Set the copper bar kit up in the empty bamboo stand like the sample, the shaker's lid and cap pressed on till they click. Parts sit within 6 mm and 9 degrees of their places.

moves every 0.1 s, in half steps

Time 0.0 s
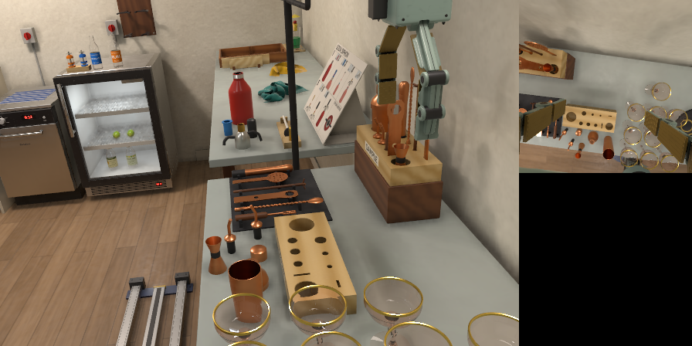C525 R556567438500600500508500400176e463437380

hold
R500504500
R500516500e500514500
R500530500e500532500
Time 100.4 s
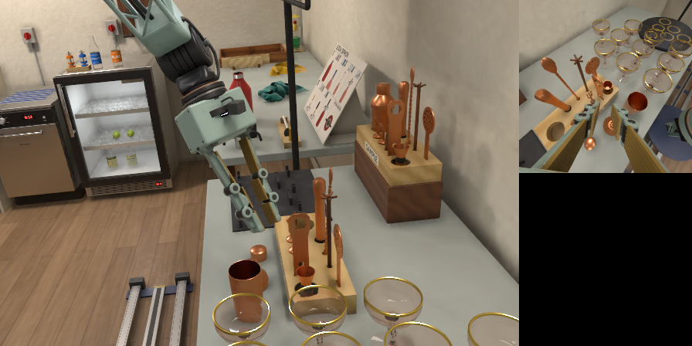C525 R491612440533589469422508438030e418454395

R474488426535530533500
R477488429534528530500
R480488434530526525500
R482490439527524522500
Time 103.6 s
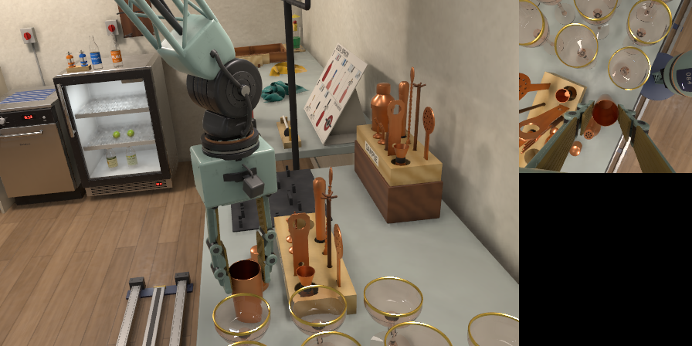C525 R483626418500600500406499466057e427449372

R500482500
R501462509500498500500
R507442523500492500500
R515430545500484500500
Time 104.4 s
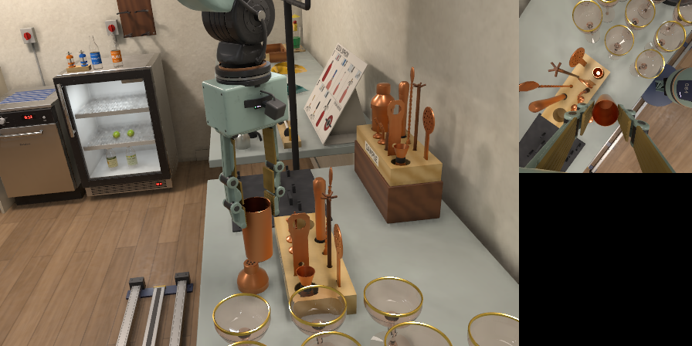C525 R490603440499600500418499443057e422447373

R538460601506468500500
R542468602506468500500
R546474604507466498500
R551490599505466497500
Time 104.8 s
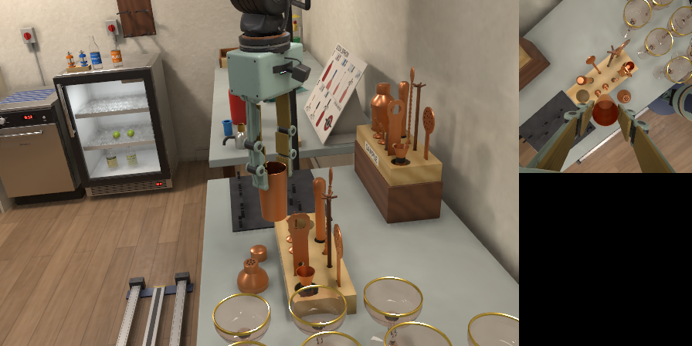C525 R499596461498600501435500424057e428452384

R558512593503466497500
R558536580501468496500
R549556561499472496500
R536560537501478496500
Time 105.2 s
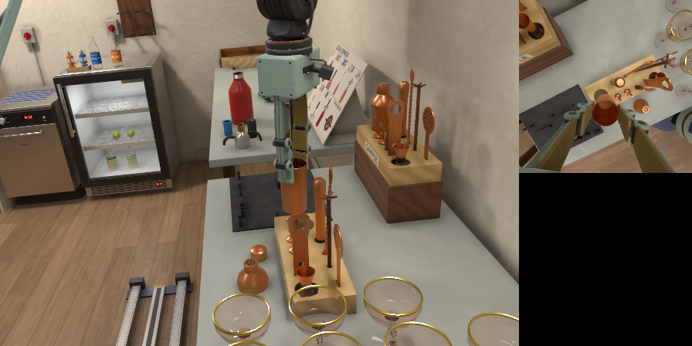C525 R510604477499600499453499412057e440463399

R523554520501486496500
R510540508501494496500
R505528504
R502516501
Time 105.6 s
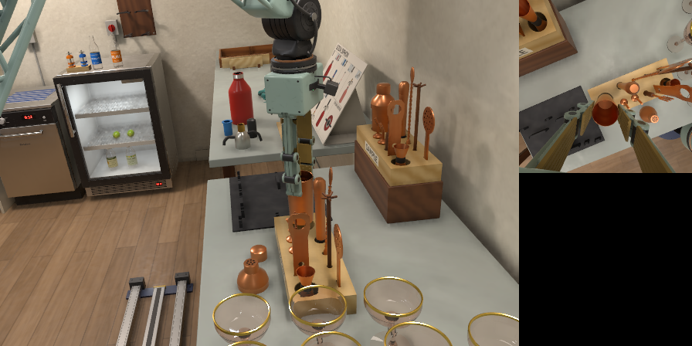C525 R513612479500600500457500410057e444467404

R500506500
R500502500
hold
R500502500
hold
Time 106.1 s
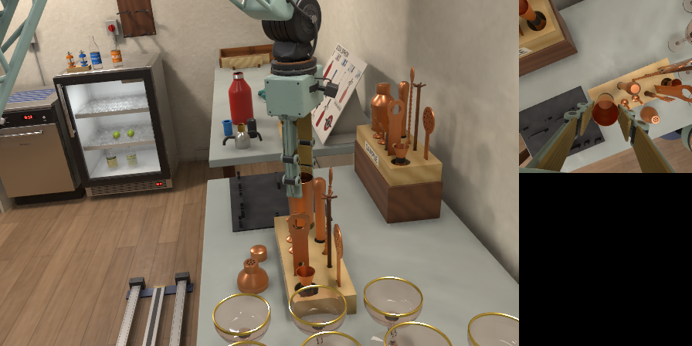C525 R513613479500600500457500410057e444467404

hold
R498502499
R498508499
R498514499
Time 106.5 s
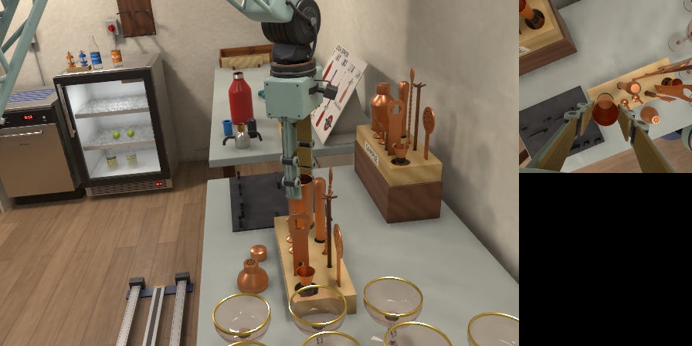C525 R512614478500600500457500410057e444467404

R500518500
R500524500
R500530500
R500530500
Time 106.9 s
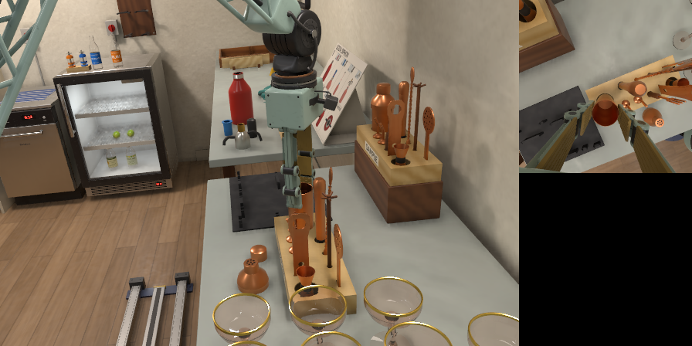C525 R512620478500600499457499410057e446469406

R500526500501500498500
R500520500
R500512500
R500504500
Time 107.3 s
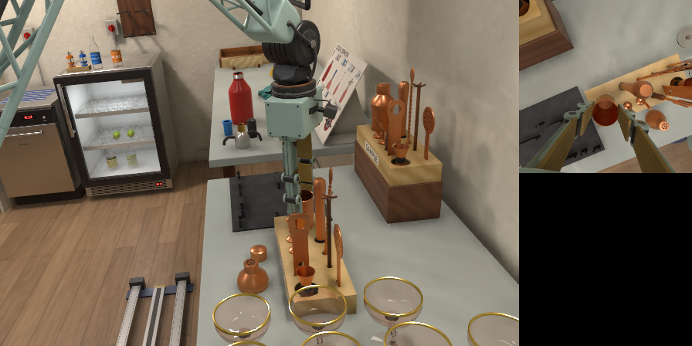C525 R512624478501600499457500410057e447470408

hold
hold
R500502500500500500512
hold
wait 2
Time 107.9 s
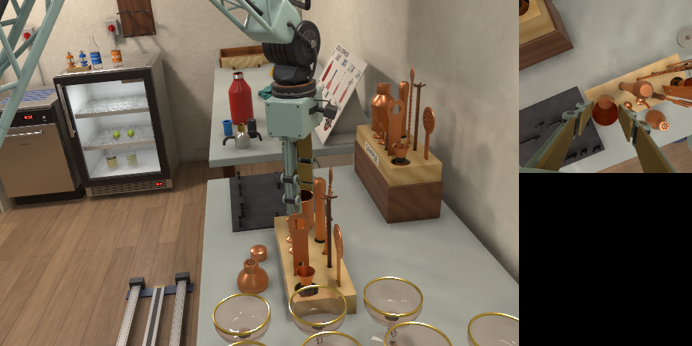C525 R512624479501600499457500410069e447471408

hold
hold
R500492500
R500482500
R498464499
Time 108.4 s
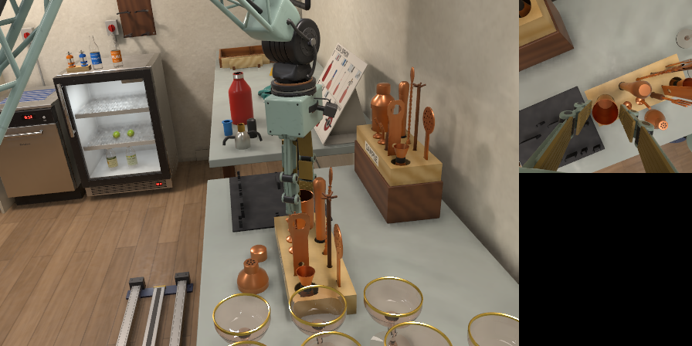C525 R512622478501600500457500410070e446470407

R498446499
R487442487500496500500
R473460468500492500500
R455484445502490501500
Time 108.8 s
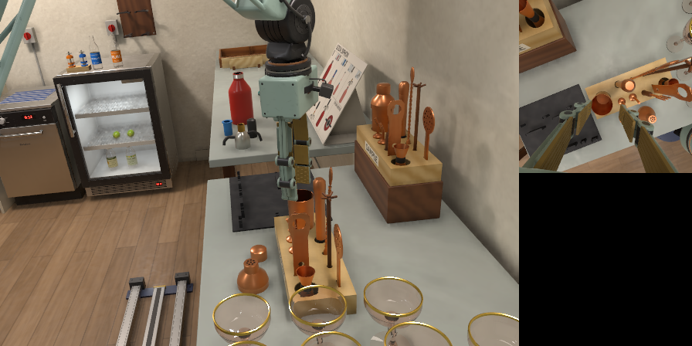C525 R509612475501600500460501409070e441464401

R440500427503486499500
R436516420502484501500
R438534420499484502500
R446550423497484503500
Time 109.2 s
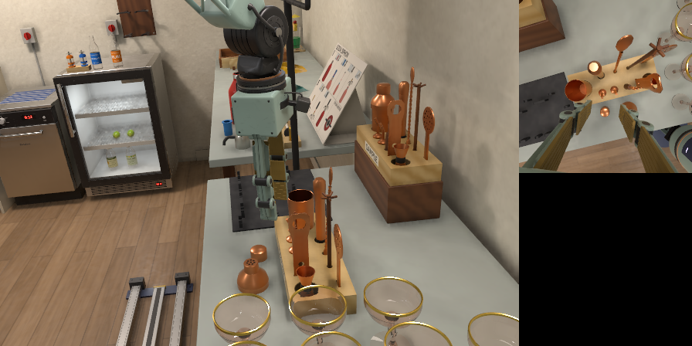C525 R496615459502600503470503405070e432456390

R446554427494486504500
R456550437494488504500
R464542450495490503500
R474530464497492503500
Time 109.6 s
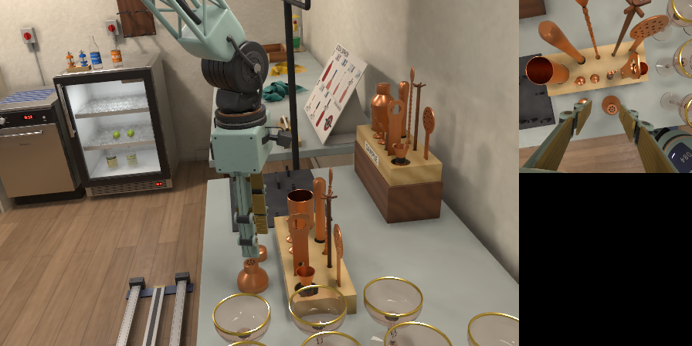C525 R486626445501600501480502402070e430454387

R484520478497494503500
R494510487
R496504494
hold
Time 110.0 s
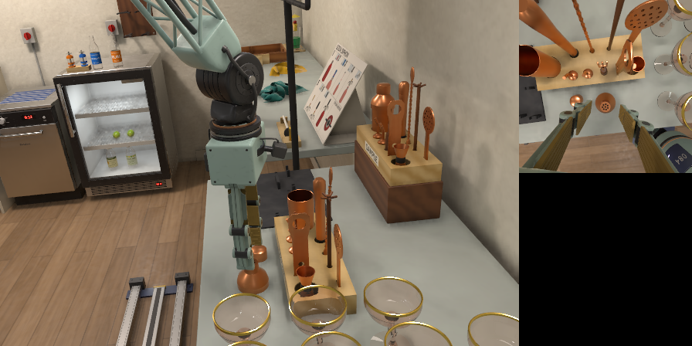C525 R484629442500600501482501402070e431454386

hold
hold
R500510500500500500476
R500520500
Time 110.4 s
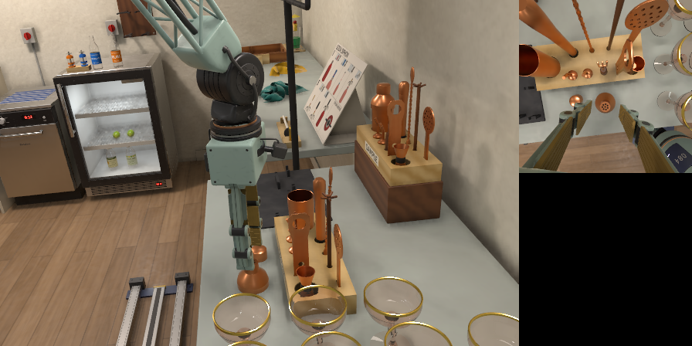C525 R484629442500600500482500402070e431454387

R500530500
R500532500
R502526501
R500516500
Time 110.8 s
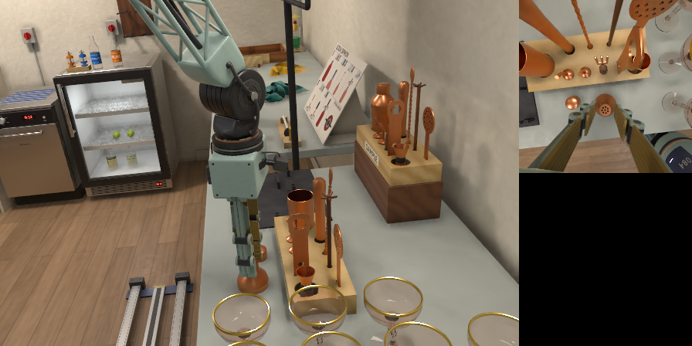C525 R484636442500600500482500402046e435457391

R500508500
hold
hold
hold
R500500500500500500469
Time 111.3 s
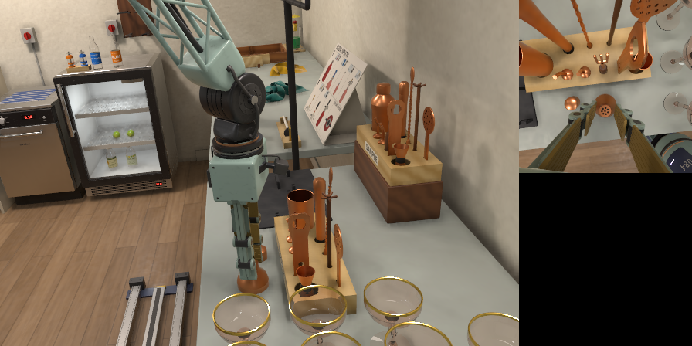C525 R484637442500600500482500402046e435457391

hold
hold
hold
hold
